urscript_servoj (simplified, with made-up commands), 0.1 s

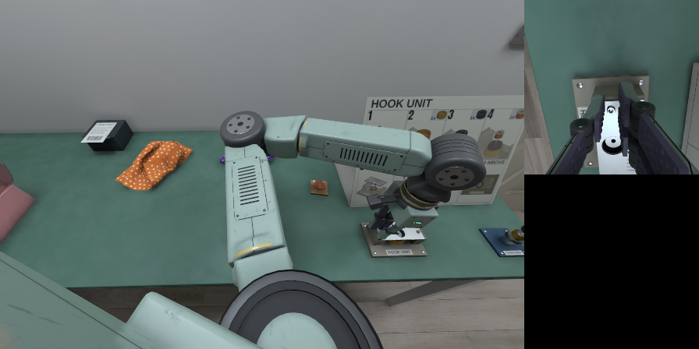R joints -37 91 78 130 81 98 156, 546 -166 845, 0 0 -100, 94 34 0, 13. Torso joints 599. Base. Head 22 50. Camera 227 29 1325, 60 24 -77, 37 -93 0
servoj([-0.6497, 1.5951, 1.3632, 2.2659, 1.4137, 1.7161, 2.7312])
rq_move(226)
set_torso([0.599])
set_base([0.000, 0.000, 0.0000])
set_head([0.3838, 0.8719])

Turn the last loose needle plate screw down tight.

servoj([-0.6524, 1.6336, 1.3746, 2.2741, 1.3968, 1.6794, 2.2569])
rq_move(209)
set_base([0.000, 0.000, -0.0001])
set_head([0.3826, 0.8718])
